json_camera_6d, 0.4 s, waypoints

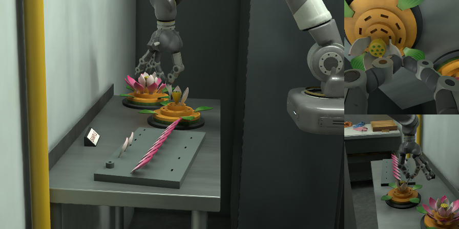R -18 -128 1996, 1 92 39, -81 -22 55, 0, tips 0 -12 176, 30 108 169, 0 11 178, -30 108 169. Base. Camera 527, 2 -97 -25
{"arm": {"position": [-0.018, -0.128, 1.996], "rotation": [-0.586, 0.320, -0.744, -0.810, -0.216, 0.545], "gripper": 0.000, "thumb": [0.000, -0.012, 0.176], "index": [0.030, 0.108, 0.169], "middle": [0.000, 0.011, 0.178], "ring": [-0.030, 0.108, 0.169]}, "base": [0.000, 0.000, 0.000]}

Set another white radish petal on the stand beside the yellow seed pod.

{"arm": {"position": [-0.016, -0.122, 1.996], "rotation": [-0.590, 0.319, -0.742, -0.808, -0.219, 0.548], "gripper": 0.000, "thumb": [0.000, -0.007, 0.174], "index": [0.030, 0.108, 0.169], "middle": [0.000, 0.005, 0.175], "ring": [-0.030, 0.108, 0.170]}, "base": [0.000, 0.000, -0.001]}
